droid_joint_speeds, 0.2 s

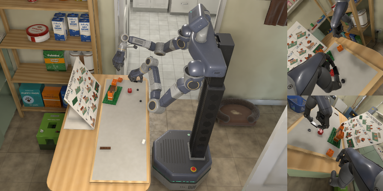R joints 45 54 -49 71 74 -91 -61, 539 -244 923, 0 0 -100, 33 94 0, 19, tips 17 23 106, 17 71 107, 6 43 75, -10 40 66, -21 39 60. L joints -5 42 -60 101 8 -99 54, 421 -86 933, 0 0 -100, -97 24 0, 15, tips 17 -25 107, 18 -67 108, 7 -44 66, -9 -41 59, -21 -40 53. Torso joints 593. Base. Camera 398 1503 2253, -2 -74 -67, -100 -1 4

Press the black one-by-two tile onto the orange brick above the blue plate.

[0.00, 0.00, 0.00, 0.01, 0.00, 0.00, 0.00, 0.80, 0.000, 0.000, 0.000, 0.000, 0.000, 0.000, 0.000, 0.000, 0.000, 0.000, 0.000, 0.000, 0.000, 0.000, 0.000, -0.03, 0.43, 0.39, -0.60, 0.31, 0.22, -0.31, 1.00, 0.000, 0.000, 0.000, 0.000, 0.000, 0.000, 0.000, -0.005, -0.004, -0.005, -0.001, -0.002, 0.000, 0.000, 0.000, 0.000, 0.000, 0.000, 0.00]
